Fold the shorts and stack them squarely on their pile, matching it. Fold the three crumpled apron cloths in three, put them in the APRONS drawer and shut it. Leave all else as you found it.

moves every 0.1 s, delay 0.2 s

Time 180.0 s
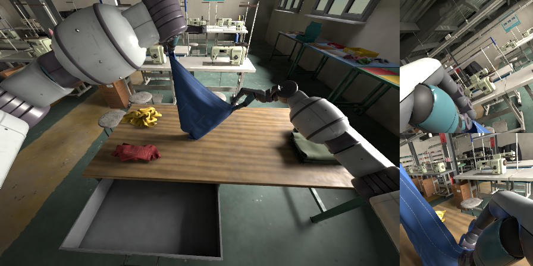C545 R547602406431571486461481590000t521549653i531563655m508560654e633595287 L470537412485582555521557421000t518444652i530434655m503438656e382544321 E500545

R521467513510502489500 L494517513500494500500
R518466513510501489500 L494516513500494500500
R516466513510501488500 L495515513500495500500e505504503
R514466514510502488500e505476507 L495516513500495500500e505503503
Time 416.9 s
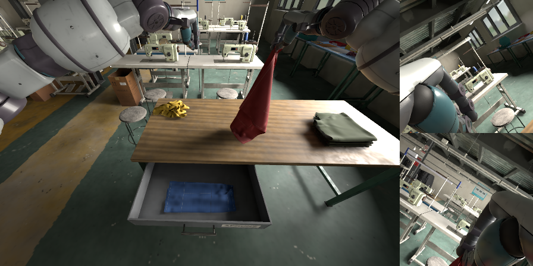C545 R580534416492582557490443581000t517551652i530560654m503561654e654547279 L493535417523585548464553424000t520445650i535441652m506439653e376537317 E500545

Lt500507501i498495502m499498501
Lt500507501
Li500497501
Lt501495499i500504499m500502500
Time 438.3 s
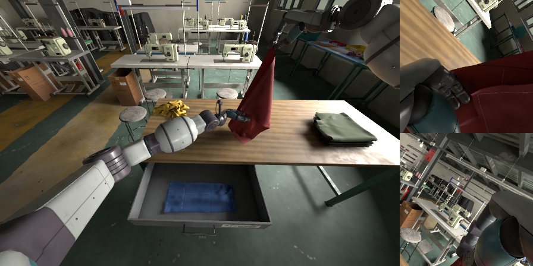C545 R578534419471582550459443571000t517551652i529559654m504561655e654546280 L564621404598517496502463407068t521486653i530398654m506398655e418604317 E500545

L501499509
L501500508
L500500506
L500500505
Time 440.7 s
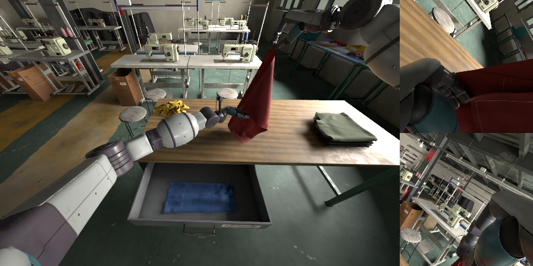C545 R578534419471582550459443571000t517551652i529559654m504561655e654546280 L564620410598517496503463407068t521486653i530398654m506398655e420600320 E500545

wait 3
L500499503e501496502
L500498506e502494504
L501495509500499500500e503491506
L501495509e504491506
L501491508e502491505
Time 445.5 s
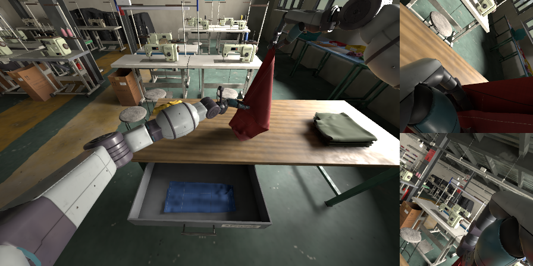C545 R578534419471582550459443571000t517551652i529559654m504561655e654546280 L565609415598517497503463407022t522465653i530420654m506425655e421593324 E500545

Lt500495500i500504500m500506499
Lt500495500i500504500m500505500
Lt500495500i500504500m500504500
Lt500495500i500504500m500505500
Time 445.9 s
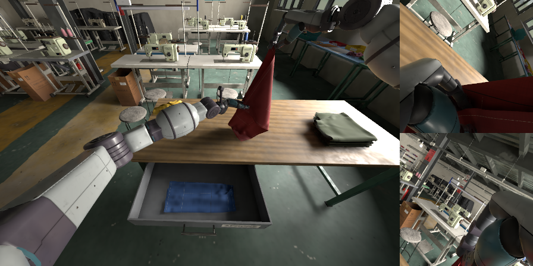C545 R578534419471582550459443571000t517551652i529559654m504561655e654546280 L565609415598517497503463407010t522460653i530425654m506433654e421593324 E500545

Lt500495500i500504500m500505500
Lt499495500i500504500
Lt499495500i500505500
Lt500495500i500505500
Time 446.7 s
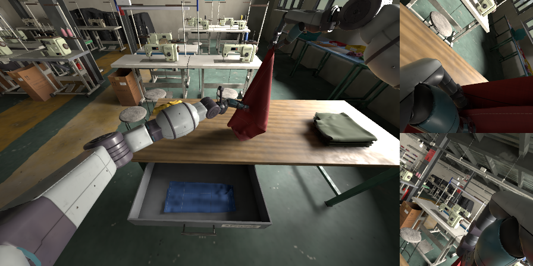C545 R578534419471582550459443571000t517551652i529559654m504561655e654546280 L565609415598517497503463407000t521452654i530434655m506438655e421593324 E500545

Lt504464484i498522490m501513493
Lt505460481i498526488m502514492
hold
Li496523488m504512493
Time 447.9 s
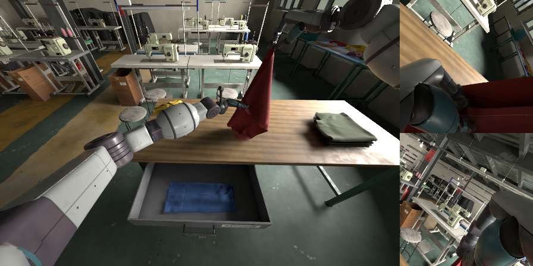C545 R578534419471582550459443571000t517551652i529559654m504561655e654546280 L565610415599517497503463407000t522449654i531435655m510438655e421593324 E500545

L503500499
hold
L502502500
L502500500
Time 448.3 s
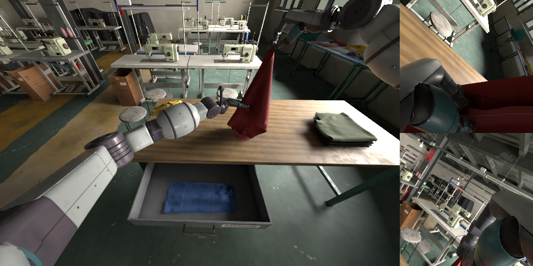C545 R578534419471582550459443571000t517551652i529559654m504561655e654546280 L566609415599517497503463407000t523450654i531435655m510438655e422593324 E500545

hold
L501502500
hold
L501502501
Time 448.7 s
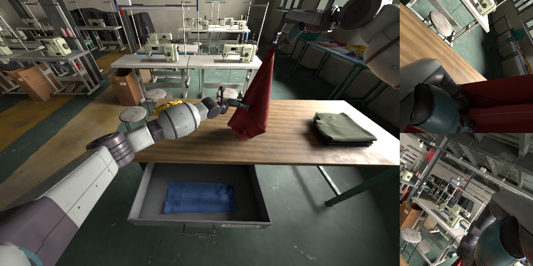C545 R578534419471582550459443571000t517551652i529559654m504561655e654546280 L566610415598517497503463407000t524450654i531435655m510438655e422593324 E500545

L501500501
L502500500
hold
L501501500
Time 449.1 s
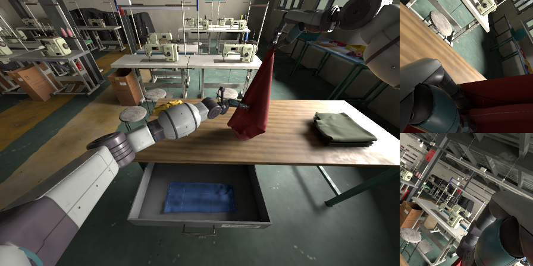C545 R578534419471582550459443571000t517551652i529559654m504561655e654546280 L566610415598517497503463407000t524450654i531435655m510438655e423593324 E500545

hold
hold
hold
hold
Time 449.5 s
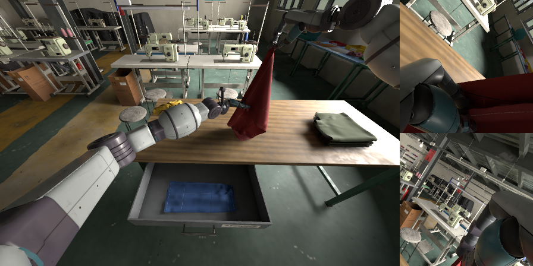C545 R578534419471582550459443571000t517551652i529559654m504561655e654546280 L567610416598517497503463407000t524450654i531435655m510438655e423593324 E500545

hold
hold
hold
hold
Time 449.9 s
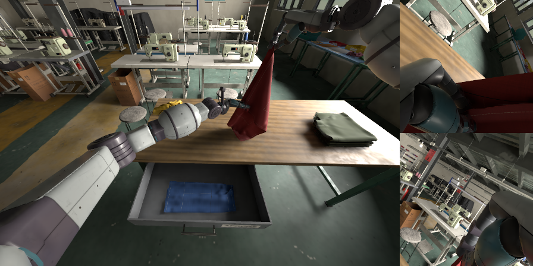C545 R578534419471582550459443571000t517551652i529559654m504561655e654546280 L567610416598517497503463407000t524450654i531435655m510438655e423593324 E500545

hold
L493497500501500503500
R500500500500501500500 L486494501503500505500
R499500500500503500500 L478490502505500508500e481486502
R498500500500503499500 L474490501506500510500e477483502
R499499500500503499500 L469486502508500512500e474480502
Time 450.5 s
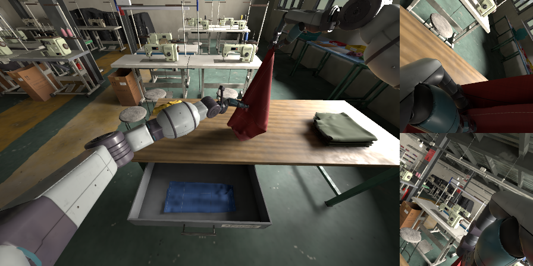C545 R578534419471582550460443571000t517551652i529559654m504561655e653546280 L564609416598521497505465406000t524450654i531435655m510439655e421592324 E500545

R499500500500504500500 L468486501508500513500e473479501
R499500501500504500500 L467483502508500513500e474476501
R499500501500504500500 L468482501508500514500e475475500
R499500501500504500500 L470480501509500514500e477475500
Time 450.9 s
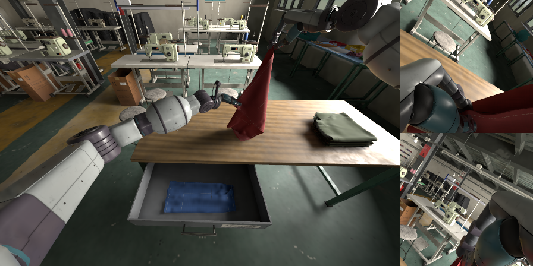C545 R578534419474582551463443573000t517551652i529559654m504561655e654546280 L552605417593536501510476403000t524450654i531435655m510439655e411585325 E500545

R499502500500504500500 L471479501509500514500e478474501
R499501500500504499500 L472478501508500513500e479473500
R498500501500504499500 L473476501508500513500
R498498501501504500500 L474474501508500514500
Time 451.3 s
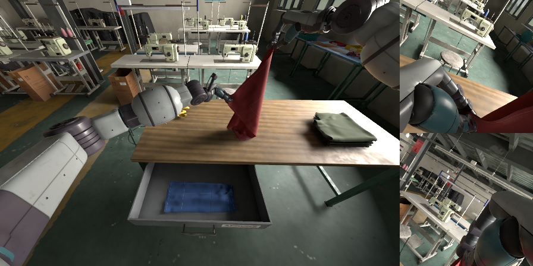C545 R578534419477582552467443575000t517551652i530559654m504561655e654546280 L539598418585553507513491401000t524450654i531435655m510439654e401575325 E500545

R498500500500504500500 L474475501508500514500
R499501500500504500500 L476474501508500514500
R499500501500504500500 L476474501509500514500e486471499
R499501501500504500500 L478473500508500514500e487470499
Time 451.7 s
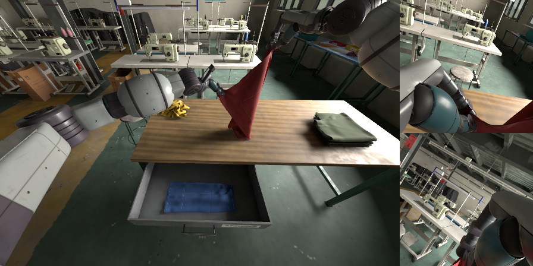C545 R577534420480582554471443577000t517551652i530559654m504561655e654546280 L528589418573566514514505401000t524451654i531435655m510439654e394565325 E500545

R498500501500503499500e500497501 L478472501508500513500e489471498
R498500500500503499500 L481471500508500513500e491472498
R498499500500504500500 L481470501509500514500
R498501500500504500500 L483470500508500514500
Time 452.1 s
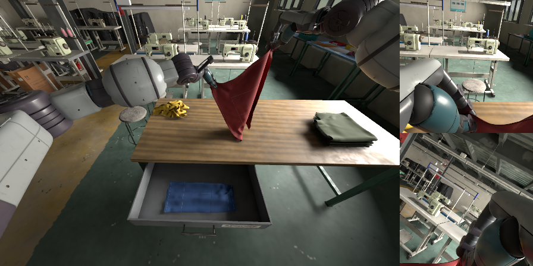C545 R577534420483582555475443578000t517551652i530559654m504561655e653545281 L518578419560577523512520403000t524451654i531435655m510439654e388553324 E500545

R499500501501504500500 L485468500508500514500
R499500501500504500500 L487467501508500514500e497472499
R499501501500504500500 L489467500508499514500e499471500
R498500501500504500500 L491467500509499513500e501472500
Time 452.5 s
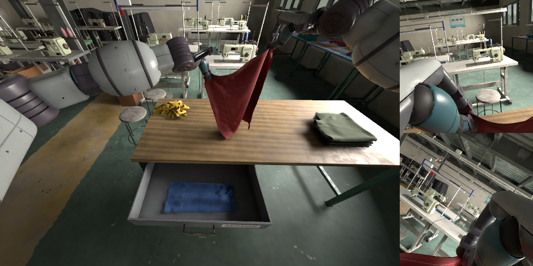C545 R576534420486582556480442579000t517551652i530559654m504561655e652546282 L509564420542584535506535407000t524451654i531435655m510439654e386540323 E500545

R499501501500504499500 L492467500509500513500
R499499501500504499500 L493465501508500514500
R499500500500504500500 L495467500508500514500
R499501500500503500500 L497470500508499512500e505477500
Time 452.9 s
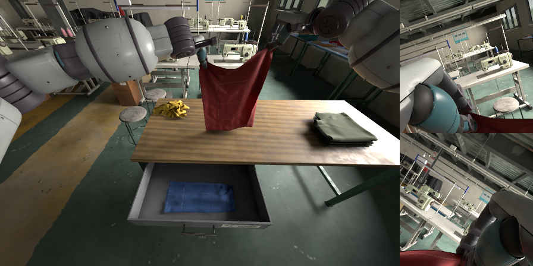C545 R576534421489582556484443580000t517550652i529559654m504561655e652546283 L505552421528585544500546411000t524450654i531435655m510440654e386532323 E500545

R499500500500503500500 L498473500507499510500e506478500
L499478500505500508500e506481500
R499500500500502500500 L499485501503500507500
R499501501 L499492501502500504500
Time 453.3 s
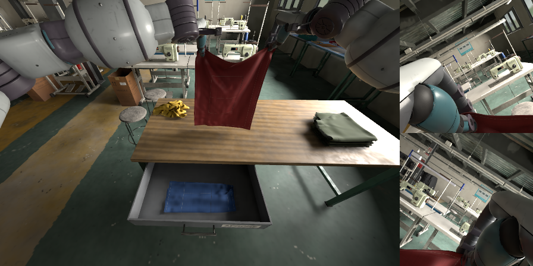C545 R575534421492582557488443581000t517550652i529559654m504561655e651546284 L503539421513583554491555417000t524450654i531435655m510440654e388522323 E500545

hold
hold
hold
hold
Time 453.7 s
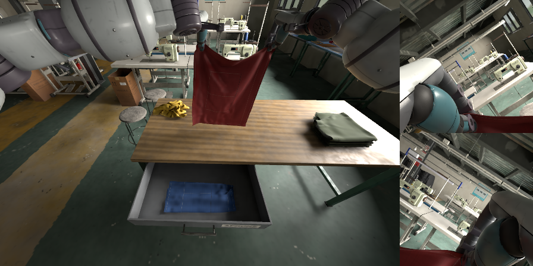C545 R575535421493582557489443581000t517550652i529559654m504561655e651546285 L502535422508582557488557419000t524450654i531435655m510440654e389519323 E500545

hold
hold
hold
hold
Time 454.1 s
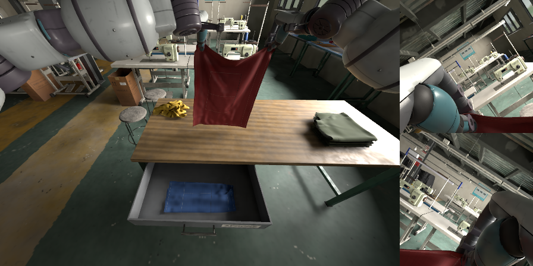C545 R575535421493582557489443581000t517550652i529559654m504561655e651546285 L502535422508582557488557419000t524450654i531435655m510440654e389519323 E500545

hold
hold
hold
hold
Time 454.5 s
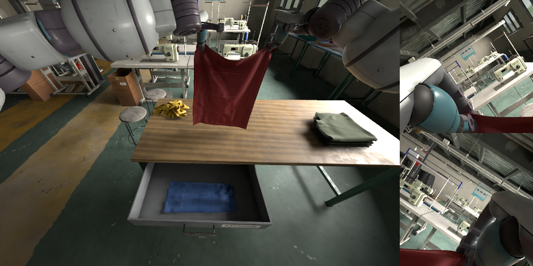C545 R575535421493582557489443581000t517550652i529559654m504561655e651546285 L502535422508582557488557419000t524450654i531435655m510440654e389519323 E500545

hold
hold
hold
hold
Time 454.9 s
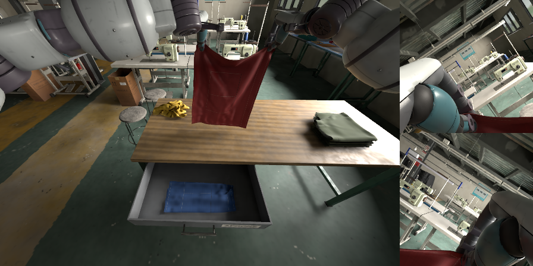C545 R575535421493582557489443581000t517550652i529559654m504561655e651546285 L502535422508582557488557419000t524450654i531435655m510440654e389519323 E500545

hold
hold
hold
hold
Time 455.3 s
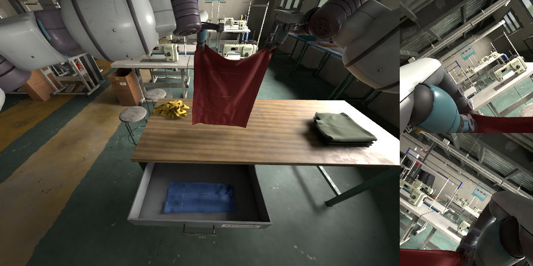C545 R575535421493582557489443581000t517550652i529559654m504561655e651546285 L502535422508582557488557419000t524450654i531435655m510440654e389519323 E500545

hold
hold
hold
hold
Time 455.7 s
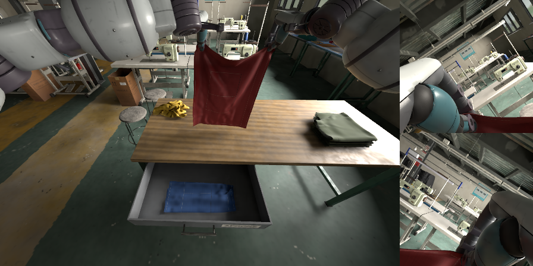C545 R575535421493582557489443581000t517550652i529559654m504561655e651546285 L502535422508582557488557419000t524450654i531435655m510440654e389519323 E500545

hold
hold
hold
hold
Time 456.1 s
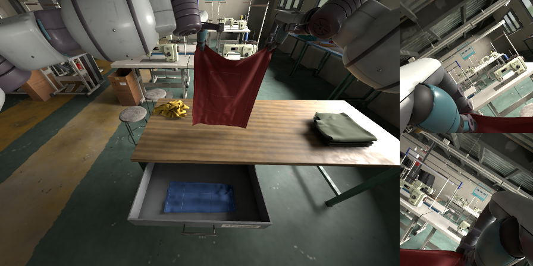C545 R575535421493582557489443581000t517550652i529559654m504561655e651546285 L502535422508582557488557419000t524450654i531435655m510440654e389519323 E500545

hold
hold
hold
R500500501 L500500501
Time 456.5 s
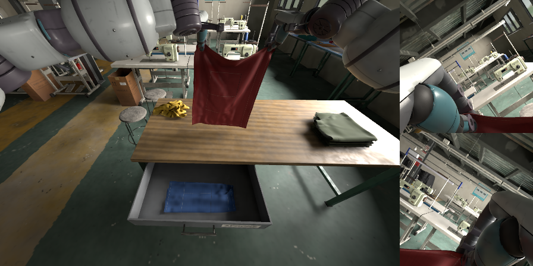C545 R575535421493582557489443581000t517550652i529559654m504561655e651546285 L502535422508582557488557419000t524450654i531435655m510440654e389519323 E500545

R501500506501500500500 L499500506
R501500512 L498500512501500500500
R502501520502500500500 L497501520502500500500
R503501526503500500500 L497502525503500499500
R503502530503500501500 L497502530503500499500e508504505
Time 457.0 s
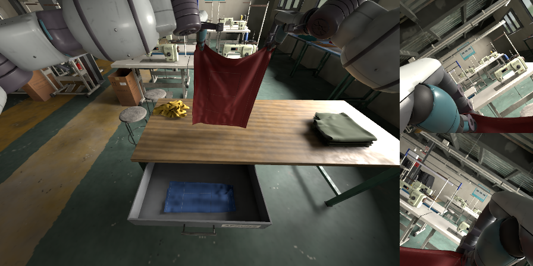C545 R575534424492582557489442581000t517550652i529559654m504561655e650546286 L502535424508582557488557419000t524450654i531435655m510440654e389520324 E500545

R503501533503500501500 L496501532504500499500e508503505
R503500534504500501500e486501517 L496500533504500500500
R503501533504500500500e486501516 L497502533504500500500
R502500533504501500500e485501516 L498500533504500499500
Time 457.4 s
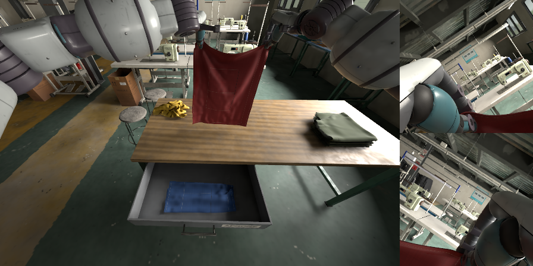C545 R577535435492580560489439579000t517550652i529559654m504561655e645548292 L501536436509580560489561421000t524450654i531435655m510440654e392521325 E500545

R502503533504501500500 L497503533504500499500
R501503534504500501500 L498503534504501499500
R501502534504500501500 L498503534504501499500
R501501534504500501500 L499502534504500499500
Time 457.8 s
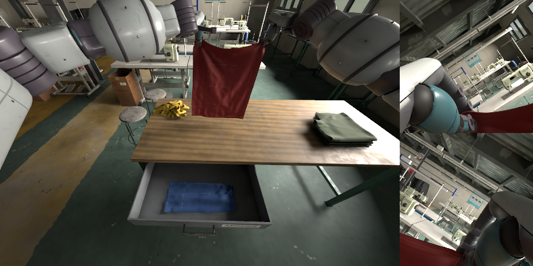C545 R578536451491576564489435576000t517550652i529559654m504561655e637548302 L500537452509576564489565424000t524450654i531435655m510440654e399525329 E500545

R500501534504500500500 L500502533504500500500e519506508
R500502534504501500500 L500502533504500500500e521503508
R500503533504501500500 L500502533504500500500e522505508
R499503533504501500500 L500503534504500499500e524507508
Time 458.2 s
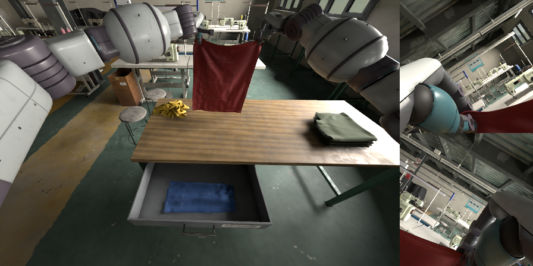C545 R578536463490574567490433573000t517550653i529559654m504561655e630549308 L499538464510574566489567427000t524451654i531435655m510440654e405527331 E500545

R500504534504500500500 L500504534504500499500
R500504534504500501500 L500503534504500499500
R500504534e470490519 L500504533504500500500
R499504531503501500500e470489518 L500504530
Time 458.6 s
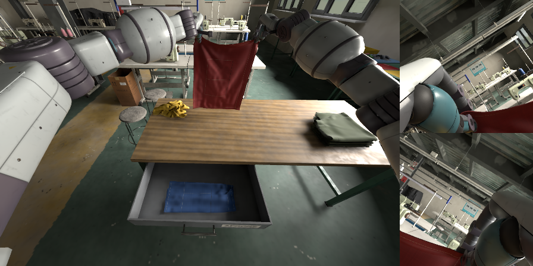C545 R578537478490571570490429570000t517550653i529559654m504561655e620547316 L499539478511571570490570430000t524451654i531435655m510440654e415529335 E500545

R500502527503501500500 L500502526503500500500
R500502520503500500500 L500501521503500499500
R500501515 L500502515
R501500508 L500501508
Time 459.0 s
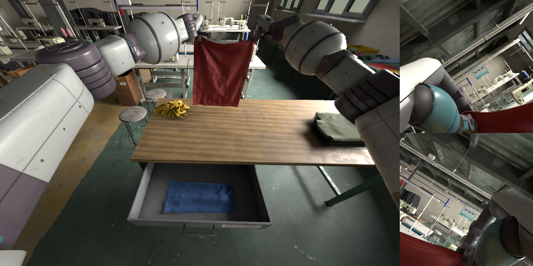C545 R578539490490568572491427568000t517550653i529559654m504561655e608543323 L499540490511569572490573432000t524450654i531435655m510440654e428531337 E500545

R501499503501501500500
hold
hold
L500499500
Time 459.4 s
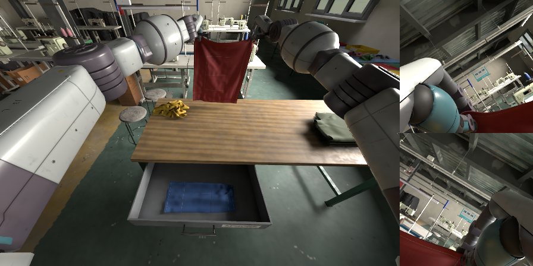C545 R578539494490567573491426566000t517550653i529559654m504561655e602542326 L500541495511568573490574433000t524450654i531435655m510440654e434532338 E500545

hold
hold
hold
hold
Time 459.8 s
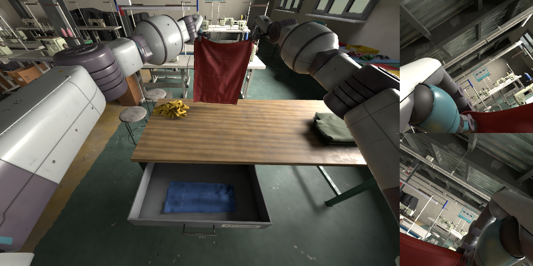C545 R578539494490567574491426566000t517550653i529559654m504561655e602542326 L500541495511567573490574433000t524450654i531435655m510440654e434532338 E500545

hold
hold
hold
hold
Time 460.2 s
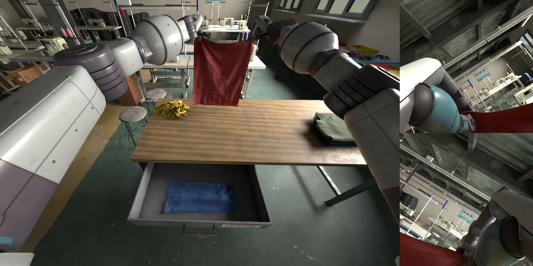C545 R578539494490567574491426566000t517550653i529559654m504561655e602542326 L500541495511567573490574433000t524451654i531435655m510440654e434532338 E500545

hold
hold
hold
hold
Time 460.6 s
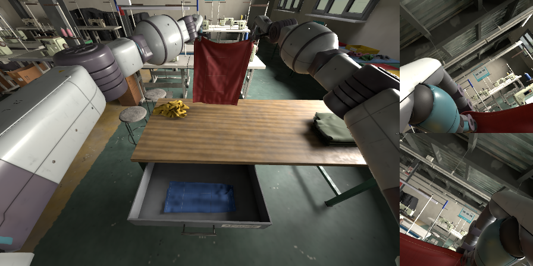C545 R578540494490567574491426566000t517550653i529559654m504561655e602542326 L500541495511567573490574433000t524450654i531435655m510440654e434532338 E500545

hold
hold
hold
hold
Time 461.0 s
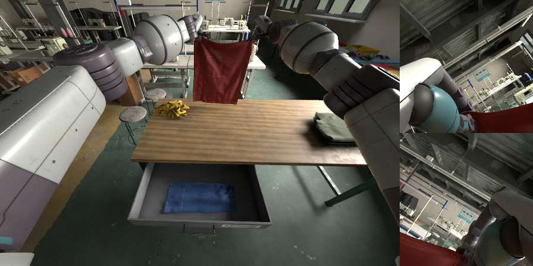C545 R578539494490567574491426566000t517550653i529559654m504561655e602542326 L500541495511567573490574433000t524450654i531435655m510440654e434532338 E500545

hold
hold
hold
hold
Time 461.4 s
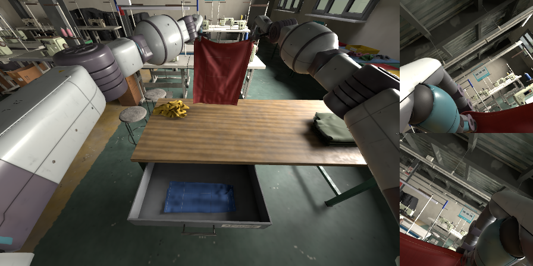C545 R578539494490567574491426566000t517550653i529559654m504561655e602542326 L500541495511567573490574433000t524450654i531435655m510440654e434532338 E500545

hold
hold
hold
hold
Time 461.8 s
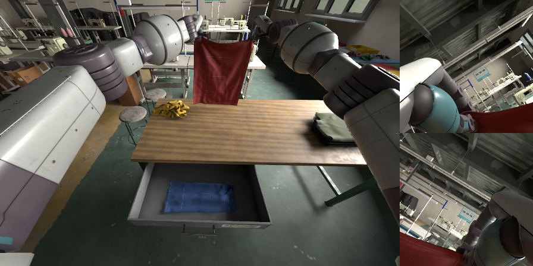C545 R578539494490567574491426566000t517550653i529559654m504561655e602542326 L500541495511567573490574433000t524450654i531435655m510440654e434532338 E500545

hold
hold
hold
hold
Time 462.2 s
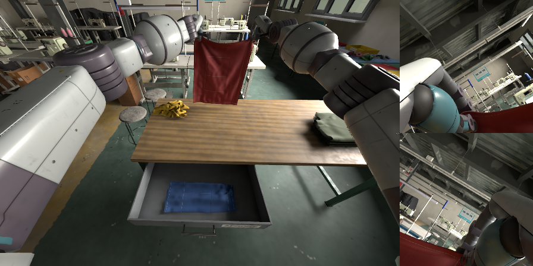C545 R578539494490567574491426566000t517550653i529559654m504561655e602542326 L500541495511567573490574433000t524450654i531435655m510440654e434532338 E500545

hold
L500501500
R500505499 L500508499501500500500
R501510497 L500516497
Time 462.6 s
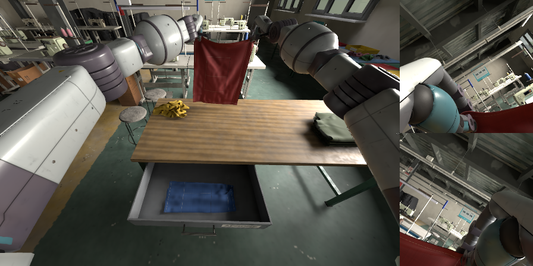C545 R578539494490567574491426566000t517550653i529559654m504561655e602542326 L500541495511567573490574433000t524450654i531435655m510440654e434532338 E500545

R501516494 L500523494501499500500e489513499
R501518490 L500523490
R501517481499500500500 L500521481500500501500
R501515472498500500500 L500518473498500501500
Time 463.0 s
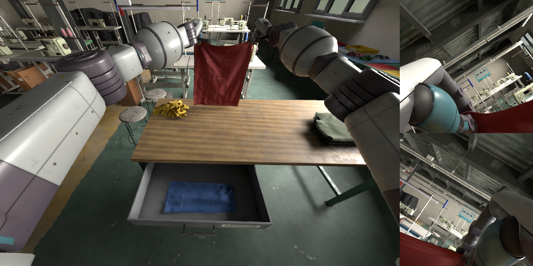C545 R578543493490567574491426566000t517550653i529559654m504561655e605545325 L500546494511567574491575434000t524450654i531435655m510440654e431536338 E500545

R500511465498500500500 L501512465498500500500
R500511461498500500500 L500511461497500500500e464505491
R500515462498500500500 L500515463e467504491
R500517465498500500500 L500518467497501500500
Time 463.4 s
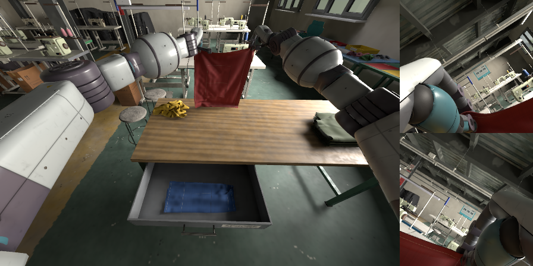C545 R578550483490568572491427568000t517550653i529559654m504560655e615555318 L500554483510568573490574433000t524450654i531435655m510440654e419541336 E500545

R500523469497499500500 L501524469497501500500
R500524471497499500500e522513478 L501524471497500501500
R500524471e521512478 L501525471497500501500
R500524470498500500500e519514478 L500524471
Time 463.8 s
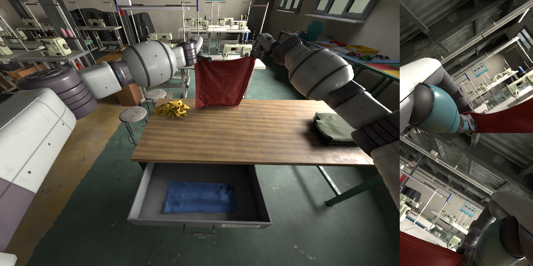C545 R578556468491570571491429570000t517550653i529559654m504560655e627564308 L499561469510570571490572431000t524450654i530435655m510440654e407545333 E500545

R500526471 L500526472498500500500
R499526472498500499500 L500526473498500500500
R500527474 L501527475e487511493
R501528474498499500500 L500527475498500500500
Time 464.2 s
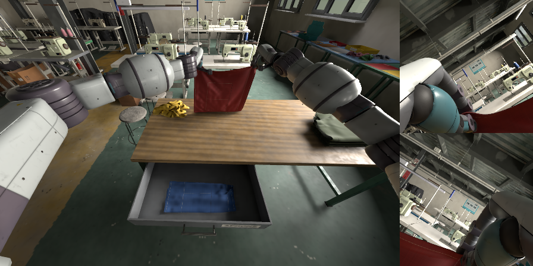C545 R578566456491572569491430571000t517550653i529559654m504560655e634570299 L499571457509571569490570429000t524450654i531435655m510440654e400550330 E500545

R500528474498499500500 L500527475498500501500
R501527474498500500500 L501528474498500501500
R499528474498500500500 L500527475498500500500e491513493
R500528474498500500500 L500529476498500500500e491512493
